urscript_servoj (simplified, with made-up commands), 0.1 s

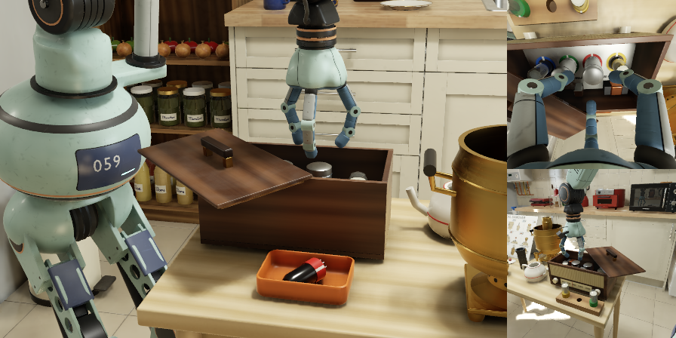R joints -12 27 100 -3 43 16, 473 107 876, 1 0 -100, 100 -3 0, 59, tips 0 -38 147, 32 19 146, -33 18 146. Torso joints 233. Base. Camera 1137 -675 1209, -67 65 -35, 70 71 -3
servoj([-0.2121, 0.4736, 1.7539, -0.0466, 0.7446, 0.2737])
rq_move(148)
set_thumb([0.000, -0.038, 0.147])
set_index([0.032, 0.019, 0.146])
set_middle([-0.033, 0.018, 0.146])
set_torso([0.233])
set_base([0.000, 0.000, 0.0000])

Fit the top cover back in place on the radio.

servoj([-0.1898, 0.4250, 1.7755, -0.0342, 0.7789, 0.3904])
set_index([0.033, 0.019, 0.146])
set_middle([-0.033, 0.019, 0.146])
